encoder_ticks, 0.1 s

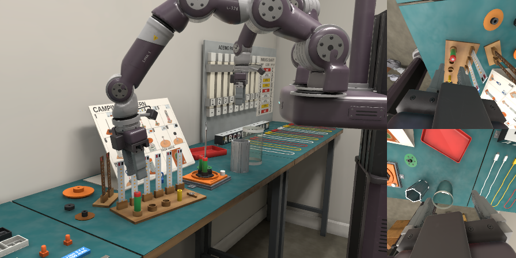R joints 43 19 24 105 0 31 -43, 323 -433 254, 0 0 -100, 0 -100 0, 94. L joints 15 59 11 75 11 44 31, 500 274 129, -11 -17 -98, 82 -57 0, 34. Torso joints 807. Base. Camera 141 1101 407, 24 -95 -18, -97 -25 2
2537,2265,2326,3244,2049,2406,1558,94,2218,2721,2174,2905,2175,2545,2405,34,807,0,0,2048

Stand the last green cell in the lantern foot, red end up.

2537,2265,2326,3243,2048,2406,1559,94,2218,2736,2175,2893,2176,2541,2404,34,807,0,0,2048
